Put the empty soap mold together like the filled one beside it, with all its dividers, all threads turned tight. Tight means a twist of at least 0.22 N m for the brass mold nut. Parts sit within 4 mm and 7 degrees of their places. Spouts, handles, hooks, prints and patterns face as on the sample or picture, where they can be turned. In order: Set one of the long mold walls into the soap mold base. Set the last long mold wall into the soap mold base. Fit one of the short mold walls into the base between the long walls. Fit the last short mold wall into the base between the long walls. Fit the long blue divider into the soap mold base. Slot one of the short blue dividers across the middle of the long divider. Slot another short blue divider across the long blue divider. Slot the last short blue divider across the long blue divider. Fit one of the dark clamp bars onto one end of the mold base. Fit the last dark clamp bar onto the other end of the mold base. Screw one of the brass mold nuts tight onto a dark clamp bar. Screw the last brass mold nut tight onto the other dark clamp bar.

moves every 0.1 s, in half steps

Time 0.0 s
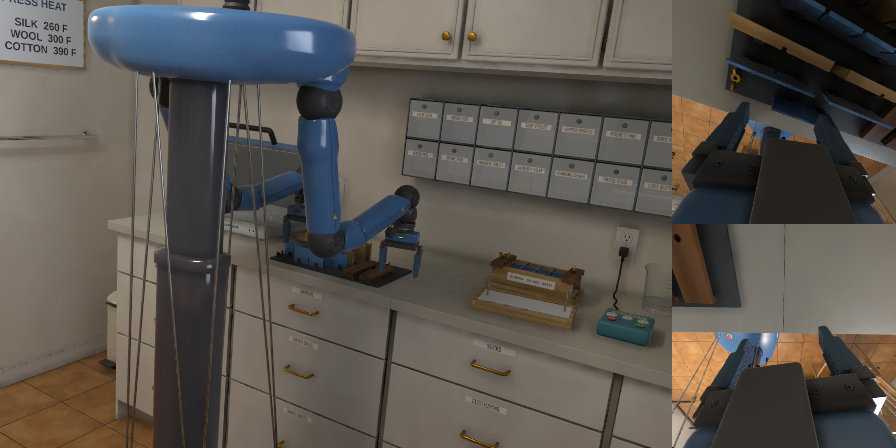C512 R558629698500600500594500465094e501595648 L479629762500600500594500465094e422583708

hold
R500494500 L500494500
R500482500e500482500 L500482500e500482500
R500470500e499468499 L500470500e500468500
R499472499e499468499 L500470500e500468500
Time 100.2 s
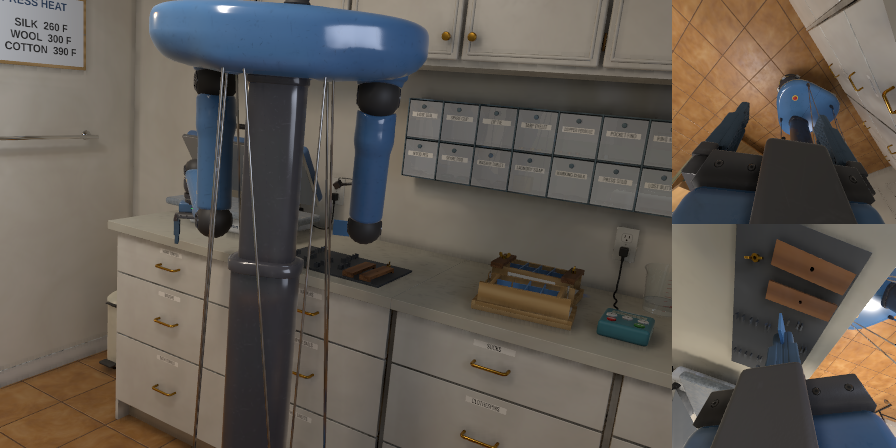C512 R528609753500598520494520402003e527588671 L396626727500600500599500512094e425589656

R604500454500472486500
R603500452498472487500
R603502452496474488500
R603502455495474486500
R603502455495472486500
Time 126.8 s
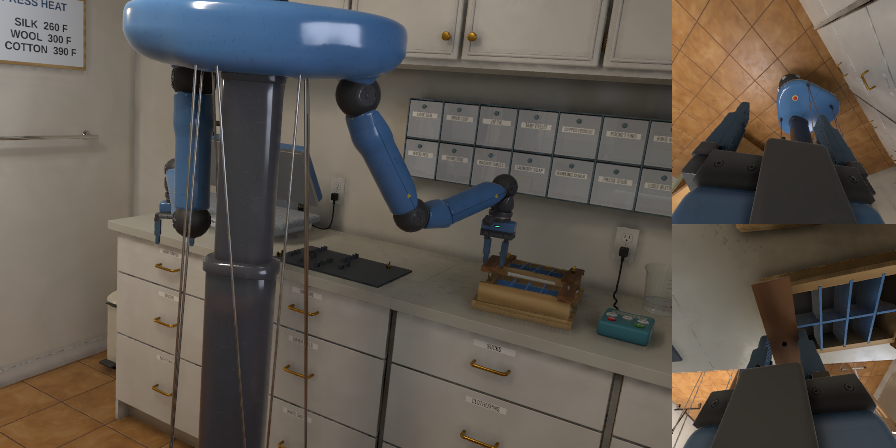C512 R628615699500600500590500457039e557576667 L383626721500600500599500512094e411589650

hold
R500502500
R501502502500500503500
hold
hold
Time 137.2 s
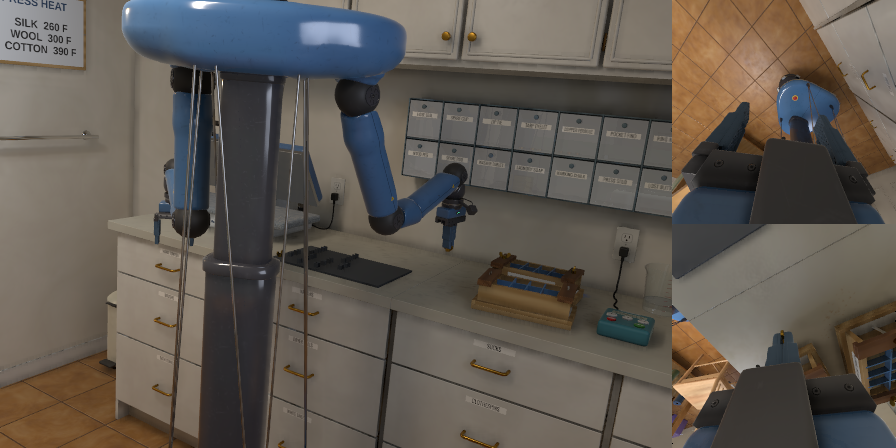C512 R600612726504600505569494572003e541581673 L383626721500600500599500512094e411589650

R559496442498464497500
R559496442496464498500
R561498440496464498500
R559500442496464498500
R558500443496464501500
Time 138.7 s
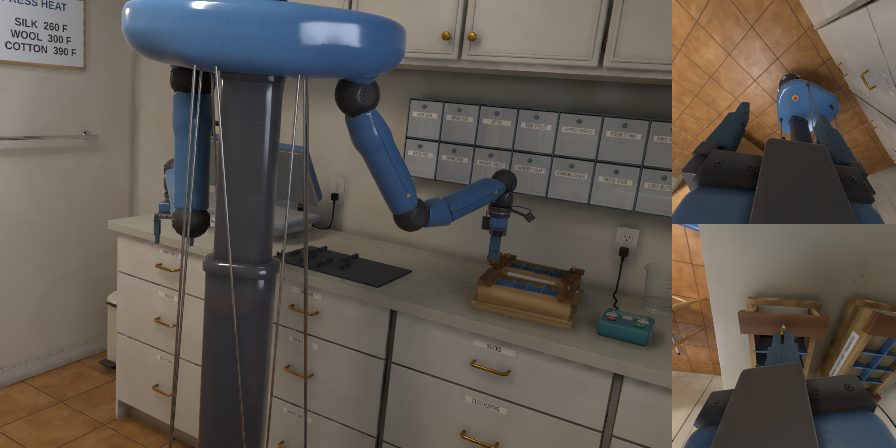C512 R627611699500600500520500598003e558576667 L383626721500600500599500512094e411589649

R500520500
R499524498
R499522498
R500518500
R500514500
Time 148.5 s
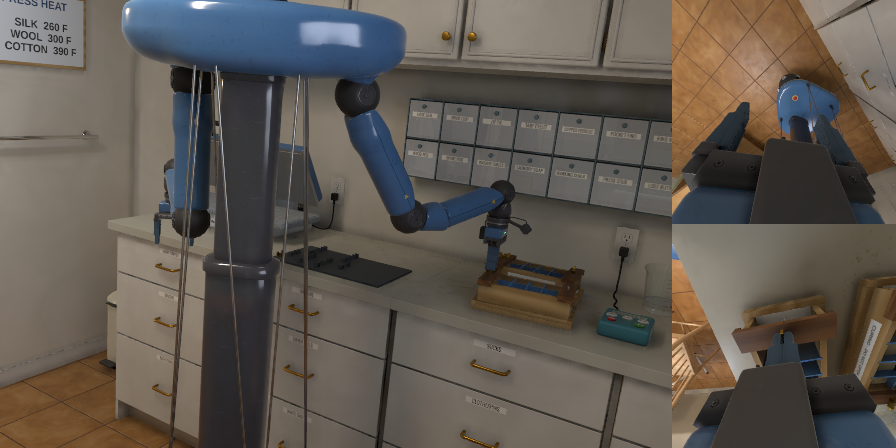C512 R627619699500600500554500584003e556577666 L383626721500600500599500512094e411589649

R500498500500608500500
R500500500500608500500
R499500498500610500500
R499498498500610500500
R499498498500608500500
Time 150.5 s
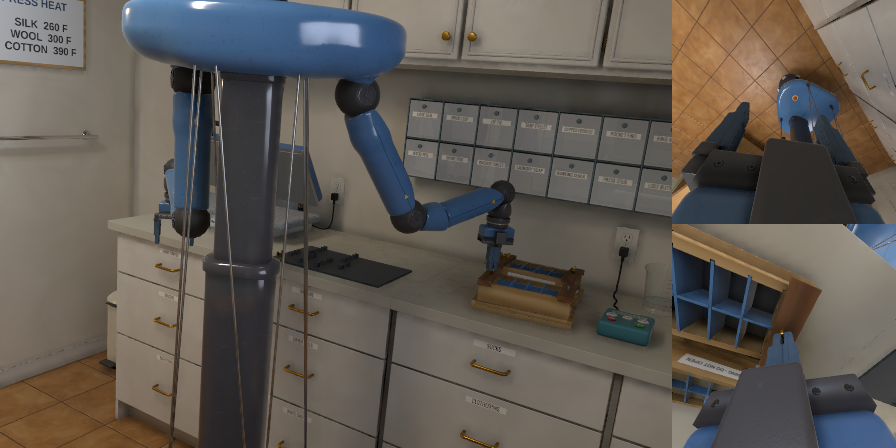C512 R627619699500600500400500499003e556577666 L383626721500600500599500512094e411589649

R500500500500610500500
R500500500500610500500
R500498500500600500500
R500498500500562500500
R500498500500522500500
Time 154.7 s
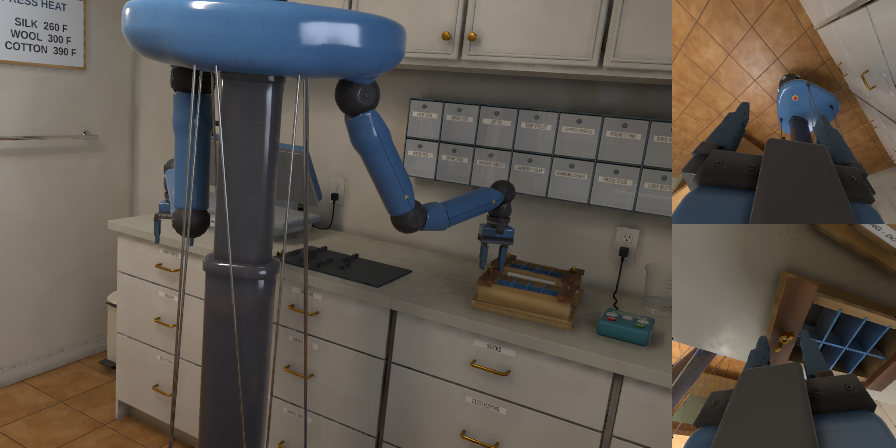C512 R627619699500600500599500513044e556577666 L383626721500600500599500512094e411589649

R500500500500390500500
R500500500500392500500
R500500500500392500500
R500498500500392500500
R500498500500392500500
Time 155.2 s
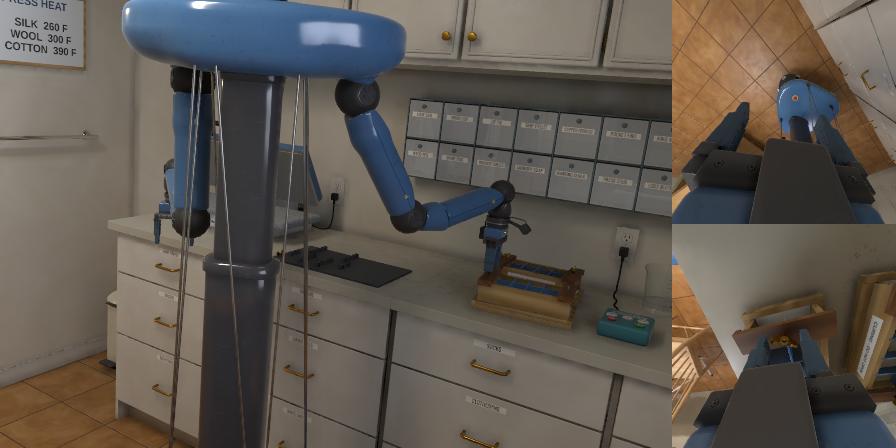C512 R627619699500600500539500592044e556577666 L383626721500600500599500512094e411589649

R500500500500392500500
R500500500500416500500
R500498500500460500500
hold
R499500498
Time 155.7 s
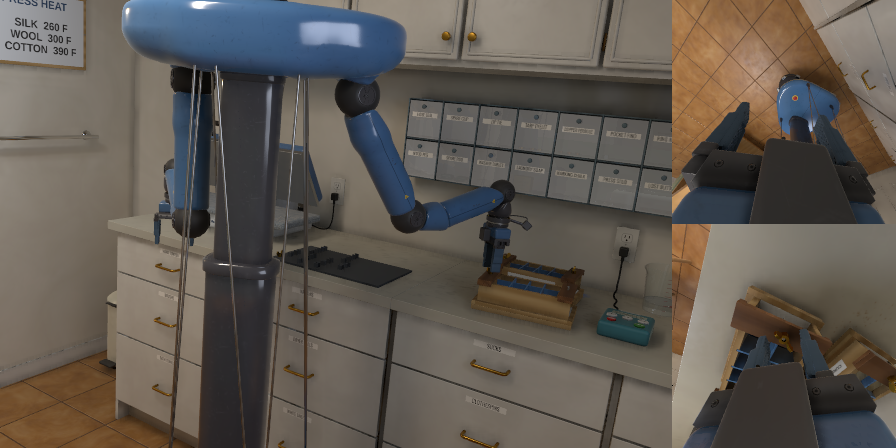C512 R627619699500600500481500598044e556577666 L383626721500600500599500512094e411589649

hold
R500500500500500500460
R500500500500500500460
R500500500500500500460
R500500500500500500465
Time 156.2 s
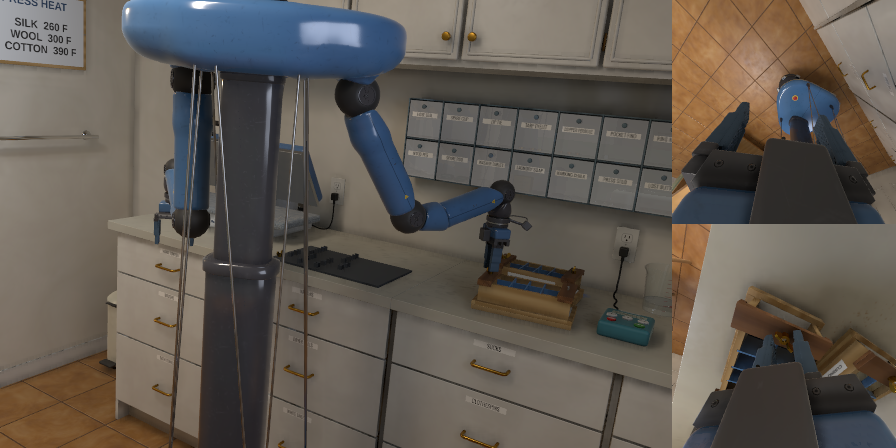C512 R627619699500600500481500598020e556577666 L383626721500600500599500512094e411589649

hold
hold
hold
hold
hold
hold
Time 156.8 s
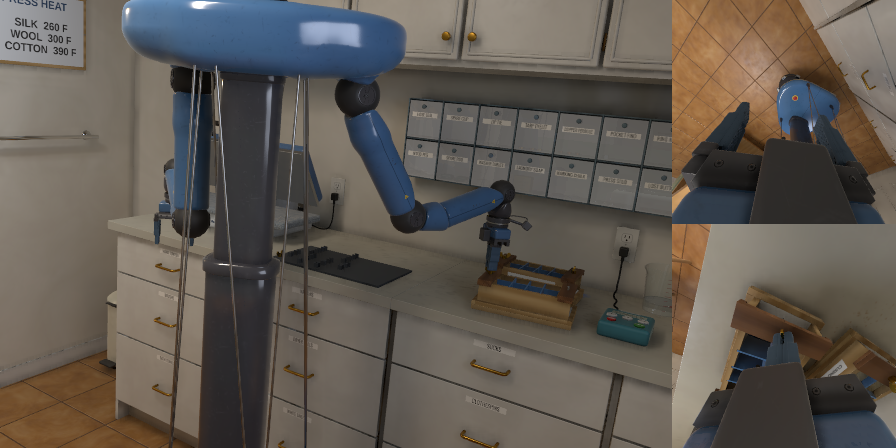C512 R627619699500600500481500598003e556577666 L383626721500600500599500512094e411589649

R500498500502524499500
R500498500502568499500
R500498500500598500500
R500498500500608500500
R500498500500608500500
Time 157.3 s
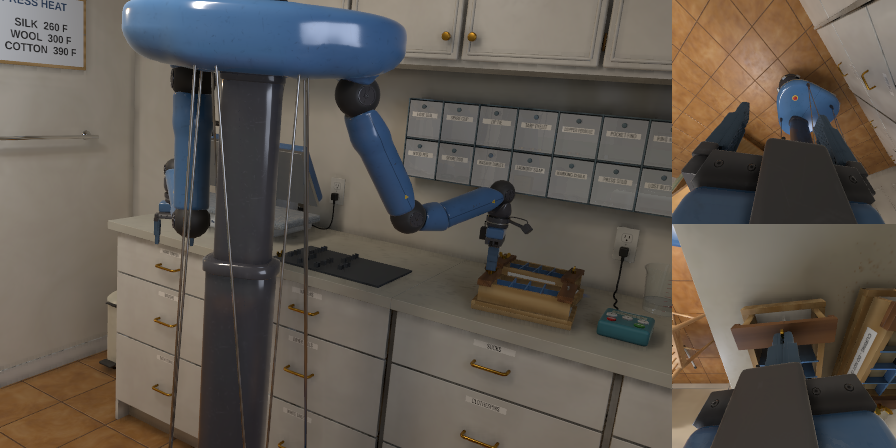C512 R627619699500600500545500589003e556577666 L383626721500600500599500512094e411589649

R500498500500608500500
R500498500500608500500
R500498500500608500500
R500498500500610500500
R499498498500610500500
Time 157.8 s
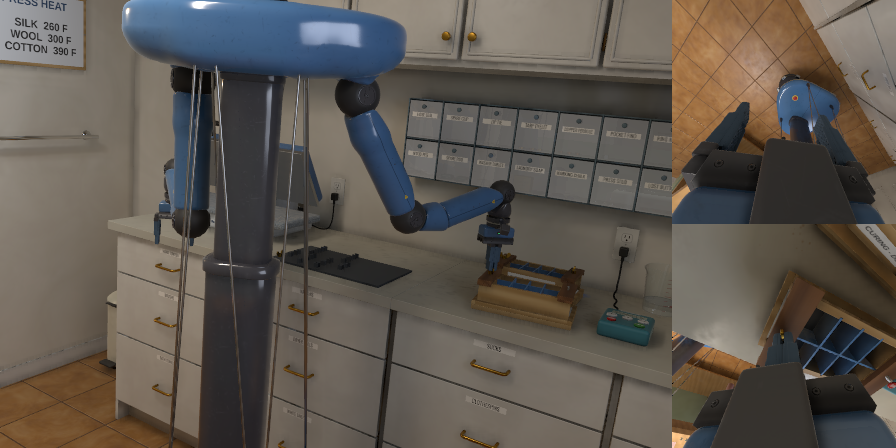C512 R627619699500600500600500507003e555577666 L383626721500600500599500512094e411589649

R499498498500608500500
R499498498500608500500
R499498498500608500500
R499498498501608502500
R497498500501610502500
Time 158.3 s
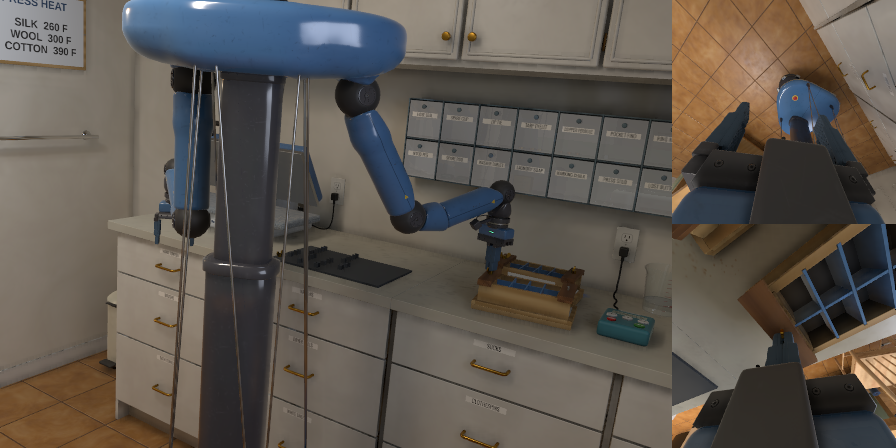C512 R627619699500600500558500418003e556577666 L383626721500600500599500512094e411589649

R497498500500610500500
R497498500500608500500
R499498498500608500500
R499498498500608500500
R499498498500608500500
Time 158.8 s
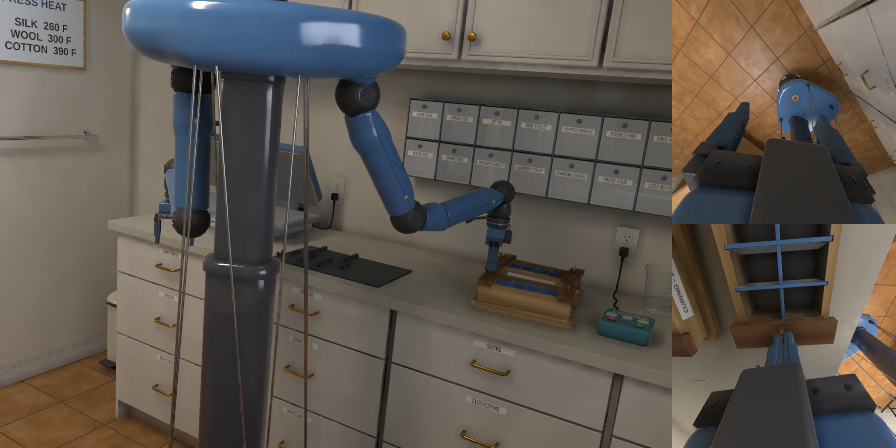C512 R627619699500600500459500409003e555577666 L383626721500600500599500512094e411589649

R498498501500608500500
R498498501501608502500
R498498501501608502500
R499498498500610500500
R500498500500610500500
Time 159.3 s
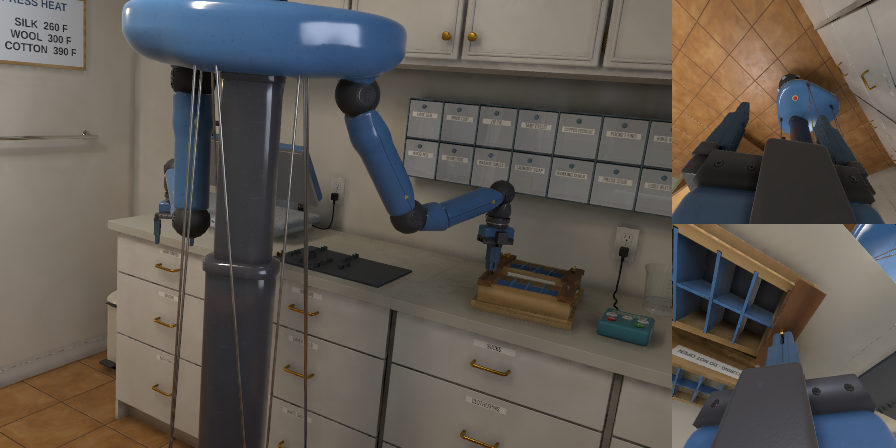C512 R627619699500600500401500489003e555577666 L383626721500600500599500512094e411589649

R500498500501608502500
R500498500500608500500
R500498500500608500500
R500498500500584500500
R500498500500540500500
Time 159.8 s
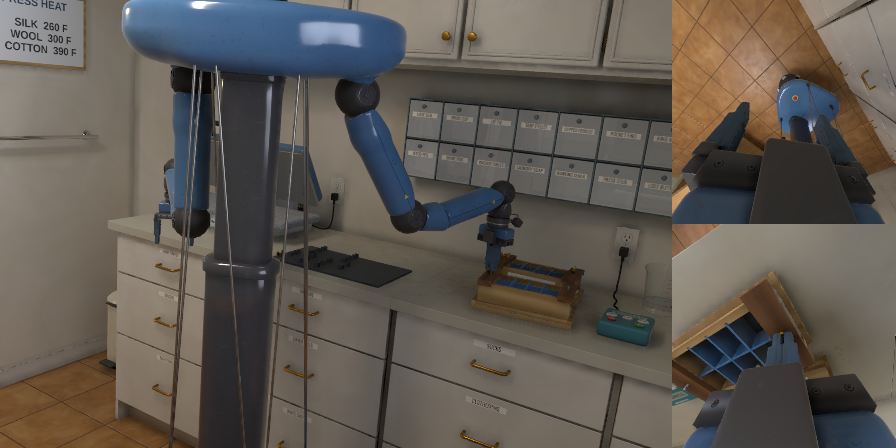C512 R627619699500600500434500575003e556577666 L383626721500600500599500512094e411589649

hold
hold
R500498500500500500540
R500498500500500500540
R500498500500500500540
R500498500500500500540
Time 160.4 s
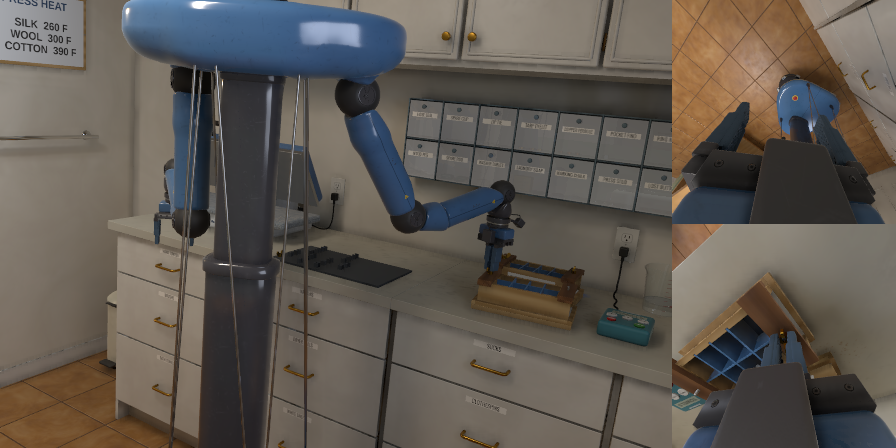C512 R627619699500600500437500578019e556577666 L383626721500600500599500512094e411589649

hold
hold
R499500498500492500500
R499500498500454500500
R500500500500414500500
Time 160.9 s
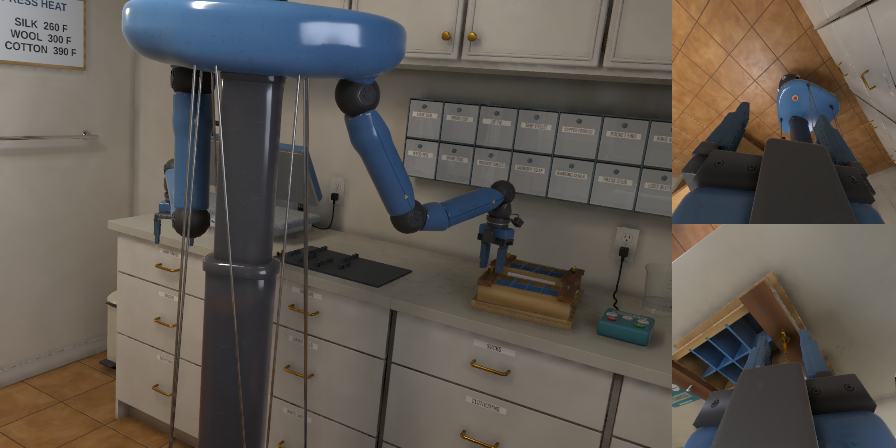C512 R627619699500600500426500568044e556577666 L383626721500600500599500512094e411589649

R498500501500396500500
R498500501500392500500
R500500500500392500500
R500500500500392500500
R500500500502392499500
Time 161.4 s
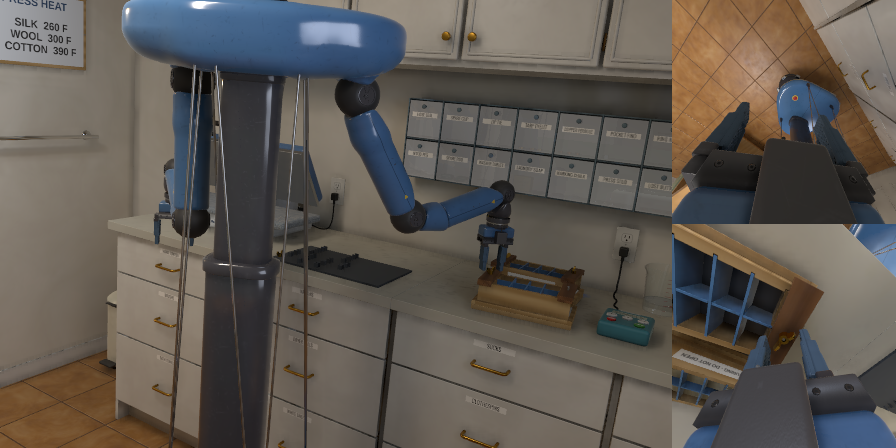C512 R626619699500600500404500473044e556577666 L383626721500600500599500512094e411589649

R500500500500392500500
R499498498500392500500
R500498500500392500500
R500500500500392500500
R500500500500390500500
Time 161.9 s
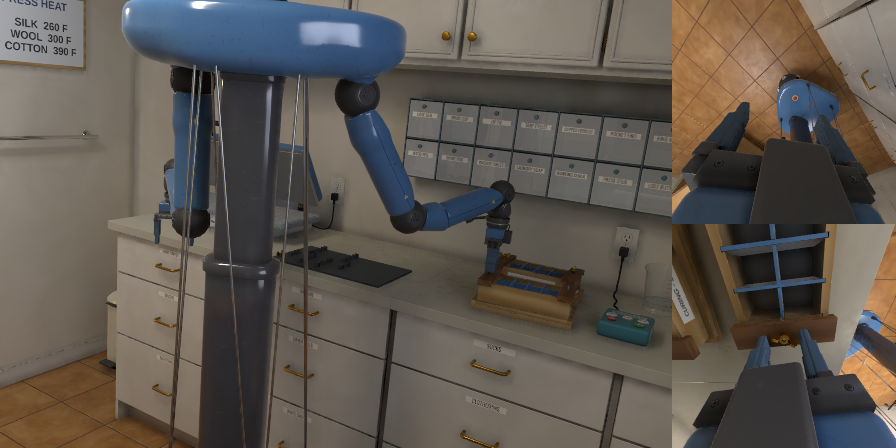C512 R626619699500600500464500407044e555577666 L383626721500600500599500512094e411589649

R500500500500392500500
R499500498500392500500
R500498500500392500500
R500498500500392500500
R500500500500392500500
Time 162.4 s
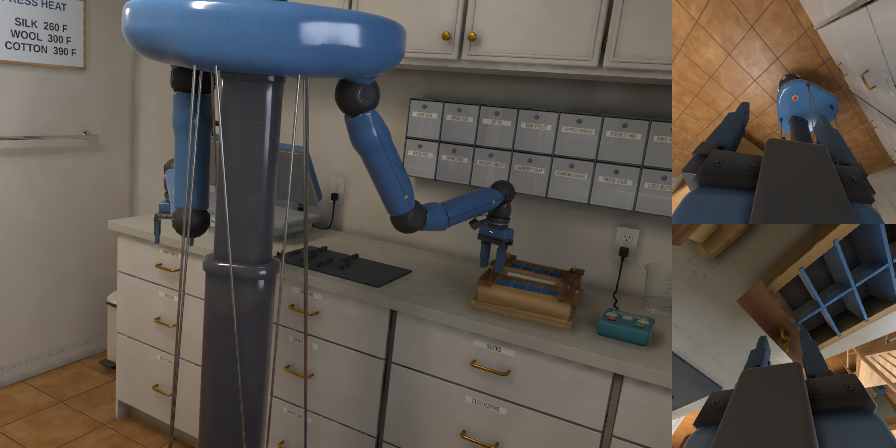C512 R626619699500600500570500429044e556577666 L383626721500600500599500512094e411589649

R500500500500392500500
R500500500500392500500
R500500500500392500500
R499500498500392500500
R500498500502392499500
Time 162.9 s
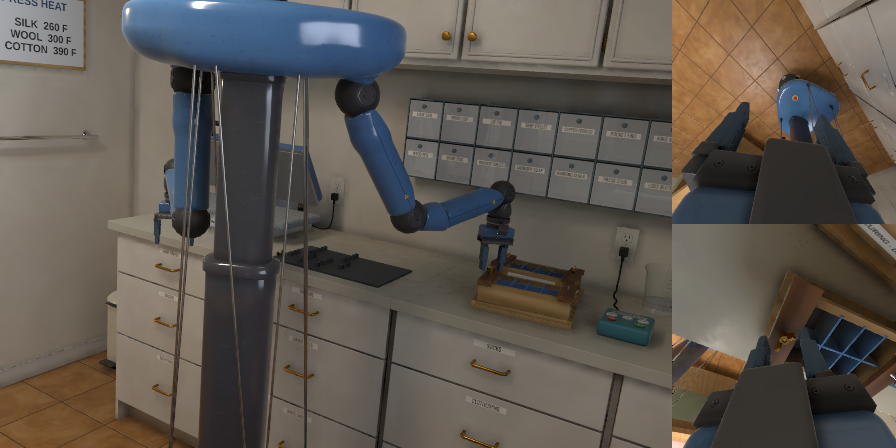C512 R626619699499600500599501513044e556577666 L383626721500600500599500512094e411589649

R500498500502392499500
R500500500499392498500
R499500498499390498500
R500500500500390500500
R500500500500392500500
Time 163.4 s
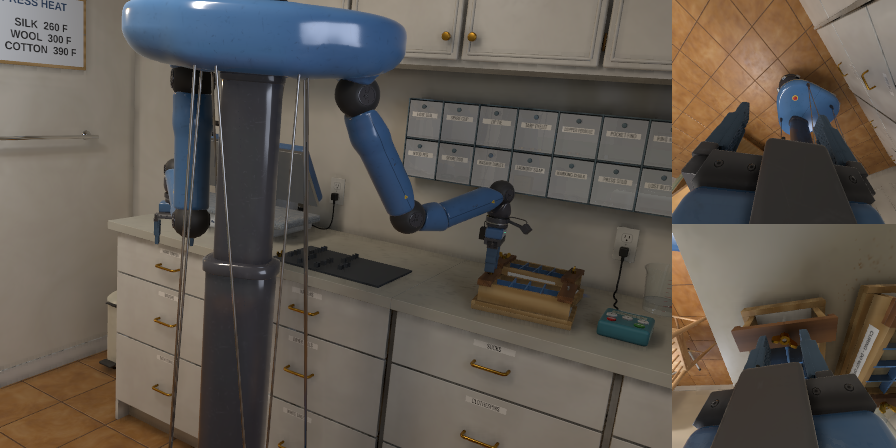C512 R626619699500600500539500592044e555577666 L383626721500600500599500512094e411589649

R500500500500400500500
R500500500500438500500
R500498500500478500500
hold
hold
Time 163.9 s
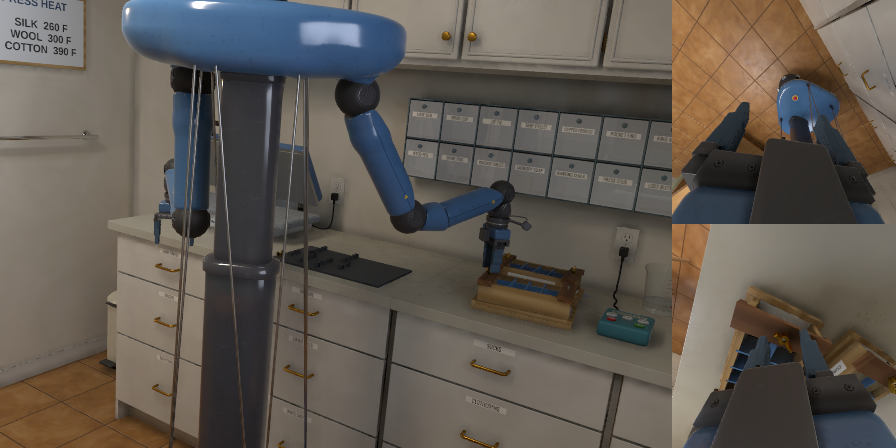C512 R626619699500600500481500598044e556577666 L383626721500600500599500512094e411589649

R500500500500502500460
R500500500500502500460
R499500498500500500460
hold
R500500500500500500460
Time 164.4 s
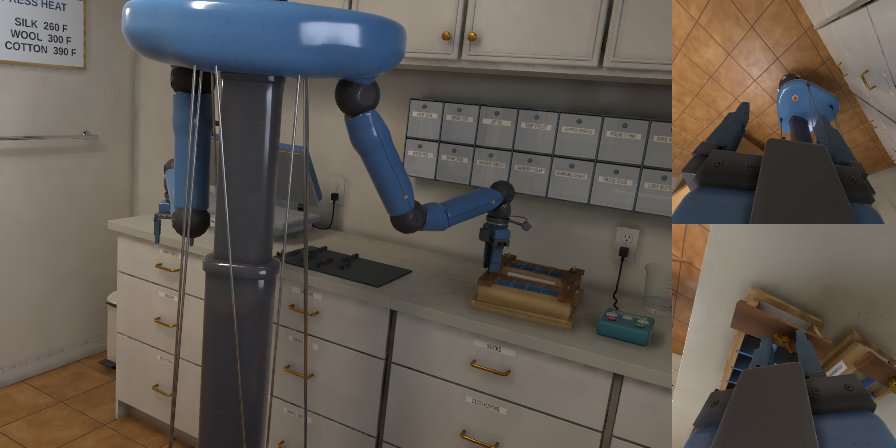C512 R626619699500600500481500598027e555577666 L383626721500600500599500512094e411589649

R500498500500500500473
hold
hold
R500500500500508500500
R500500500500546500500
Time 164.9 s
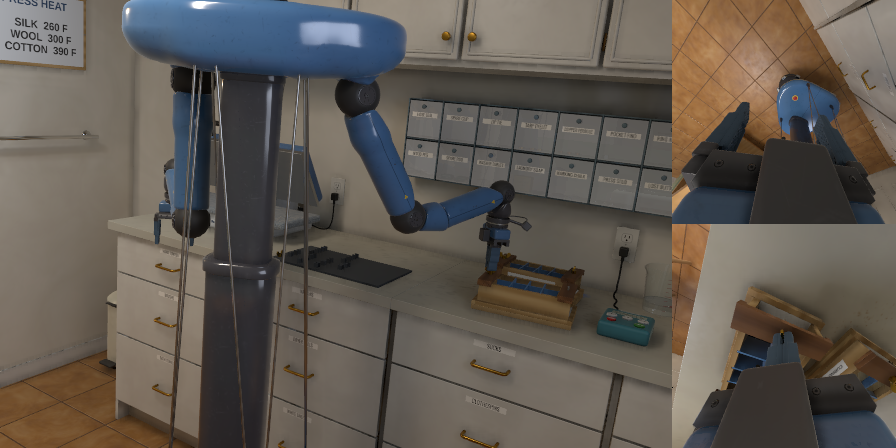C512 R626619699500600500484500599003e555577666 L383626721500600500599500512094e411589649

R500500500500586500500
R500500500500604500500
R500500500500608500500
R500500500500610500500
R500500500500608500500
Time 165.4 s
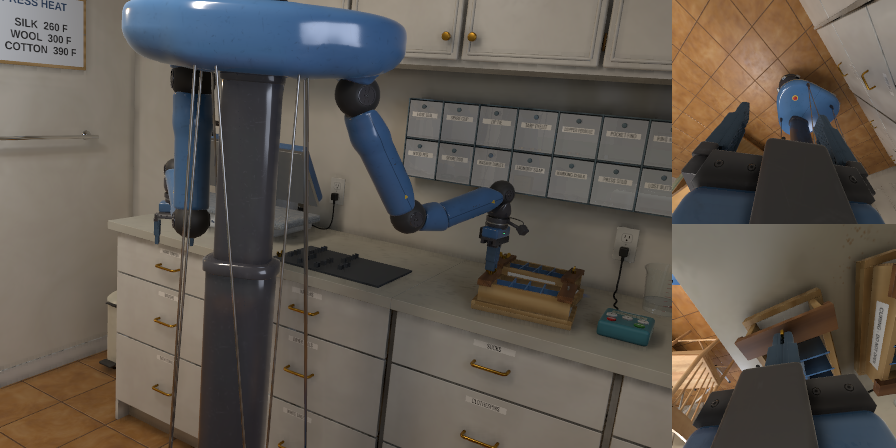C512 R626619699500600500570500571003e556577666 L383626721500600500599500512094e411589649

R499500498500608500500
R499500498500610500500
R499500498500608500500
R499500498500608500500
R499500498500608500500
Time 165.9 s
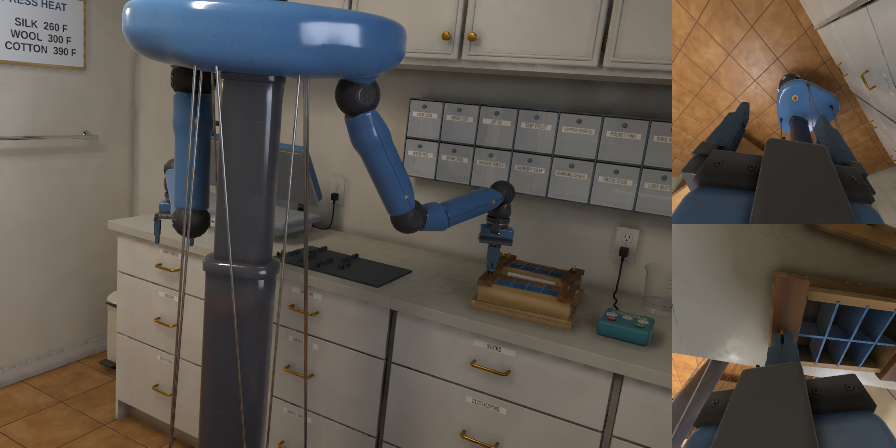C512 R627619699500600500599500487003e556577666 L383626721500600500599500512094e411589649

R499500498500610500500
R499500498500608500500
R499500498500608500500
R499500498500610500500
R497500500500610500500
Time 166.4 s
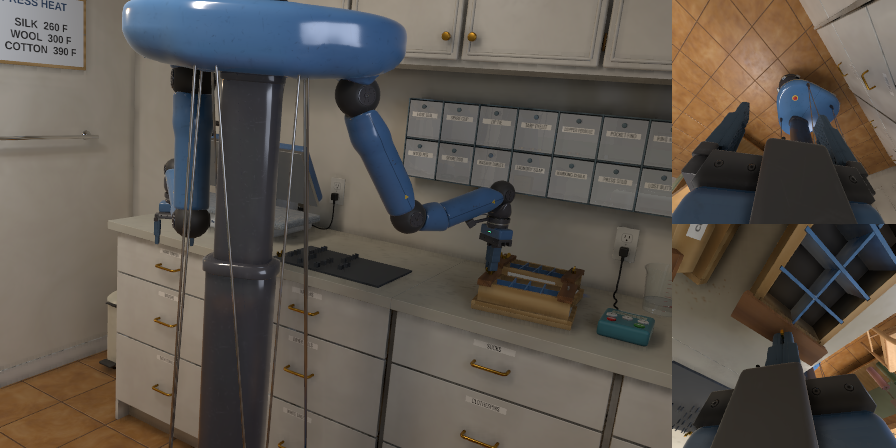C512 R627619699500600500539500408003e556577666 L383626721500600500599500512094e411589649

R497500500500608500500
R497500500500608500500
R497500500500608500500
R497500500500608500500
R497500500500608500500
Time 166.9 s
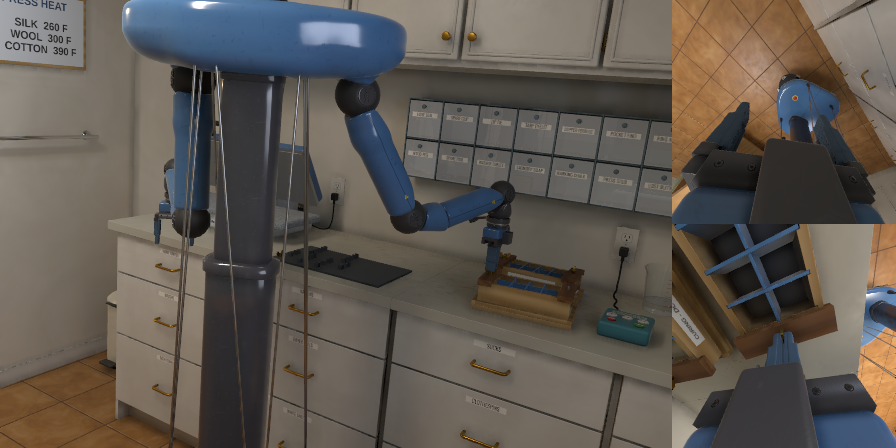C512 R627620699500600500433500426003e556577666 L383626721500600500599500512094e411589649

R498500501500608500500
R498500501500608500500
R498500501500608500500
R498500501500608500500
R498500501500610500500
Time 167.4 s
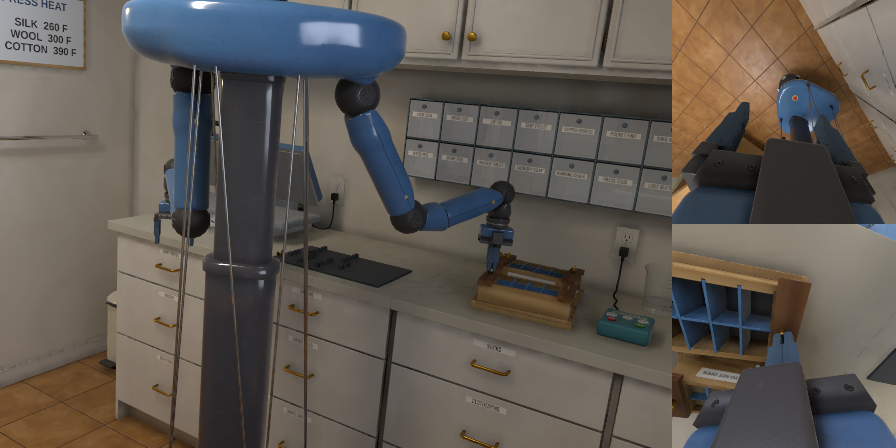C512 R627620699500600500402500520003e555577666 L383626721500600500599500512094e411589649

R500500500500610500500
R500500500500600500500
R500500500500562500500
R500500500500522500500
hold
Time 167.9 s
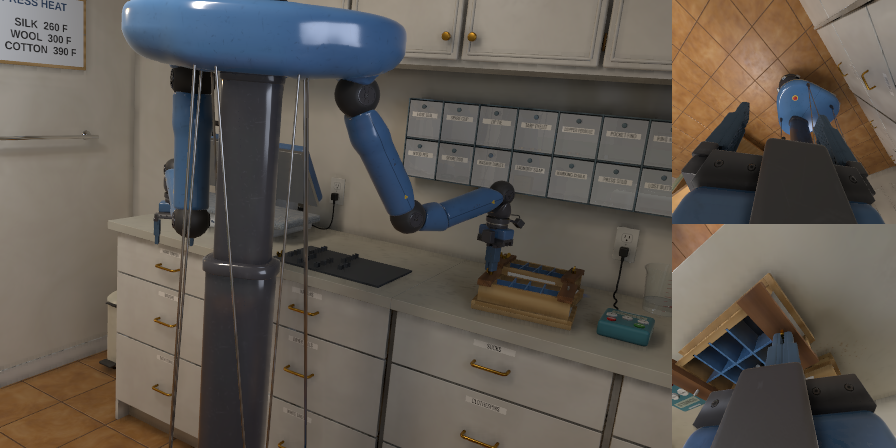C512 R626620699500600500437500578003e555577666 L383626721500600500599500512094e411589649

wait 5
R500502500500500500540
R500502500500500500540
R500502500500500500540
R500502500500500500540
R500500500502500499531
hold
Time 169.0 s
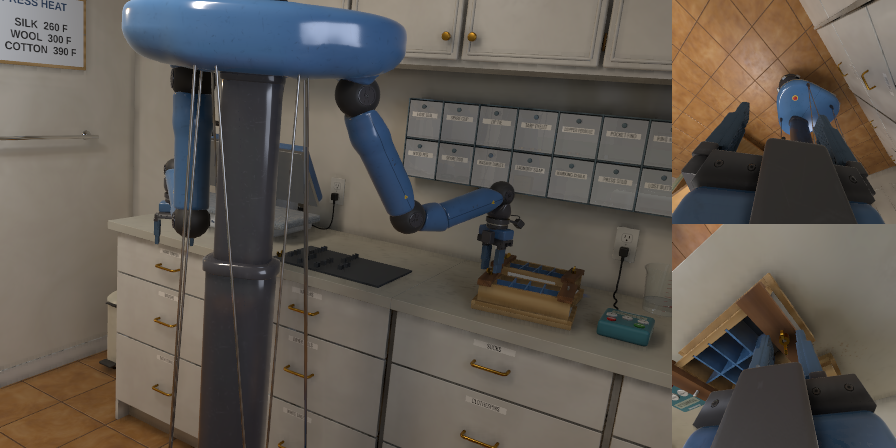C512 R626620699500600500437500578042e555578666 L383626721500600500599500512094e411589649

hold
hold
R500498500500478500500
R500500500500438500500
R500500500500410500500
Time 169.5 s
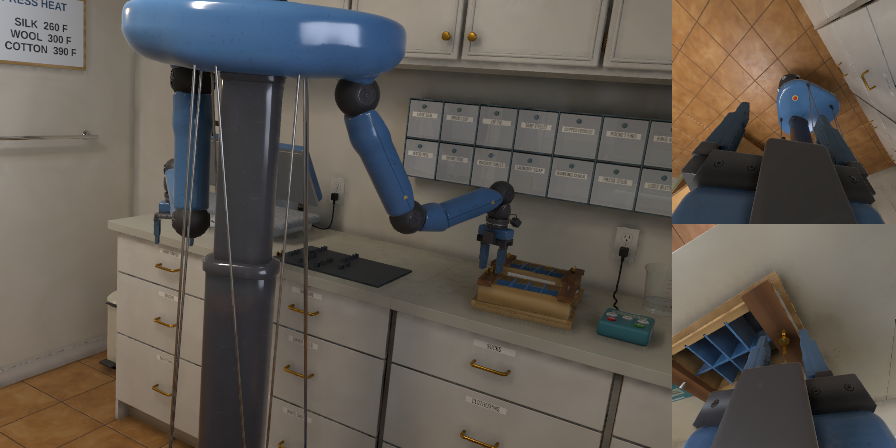C512 R626620699500600500422500562044e555578666 L383626721500600500599500512094e411589649

R500500500500402500500
R500498500500400500500
R500498500500400500500
R500500500500402500500
R500500500500402500500
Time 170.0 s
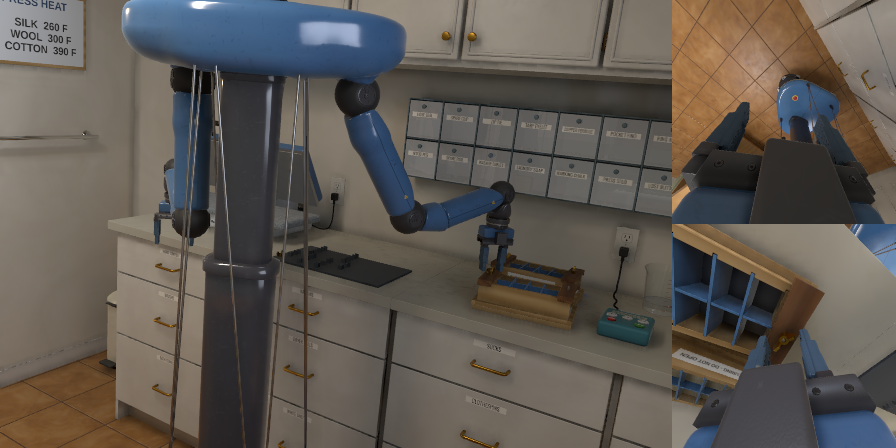C512 R626620699500600500402500482044e555577666 L383626721500600500599500512094e411589649

R502500499500400500500
R500500500500400500500
R500500500500402500500
R500500500500402500500
R500498500500400500500
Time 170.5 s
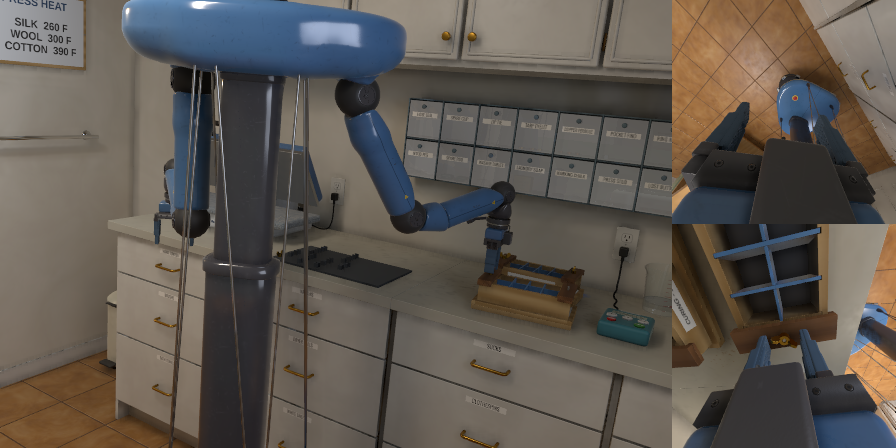C512 R627620699500600500465500406044e556577666 L383626721500600500599500512094e411589649

R499498498500400500500
R500500500500424500500
R500500500500464500500
hold
hold
